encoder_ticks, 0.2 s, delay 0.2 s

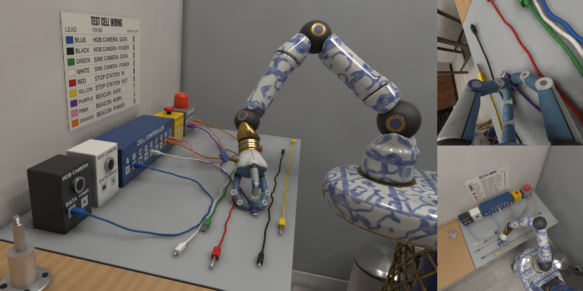R joints 19 47 39 113 28 38 57, 409 256 13, -25 66 -71, 26 -66 -71, 8, tips 0 -8 143, 14 2 144, -13 2 144. Torso joints 525. Base. Camera 312 1050 433, 23 -92 -32, -96 -26 7
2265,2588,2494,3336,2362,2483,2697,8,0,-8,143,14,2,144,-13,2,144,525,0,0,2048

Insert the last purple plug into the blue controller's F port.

2266,2579,2497,3338,2365,2488,2701,19,0,9,130,-18,-10,118,20,-11,118,524,0,0,2048
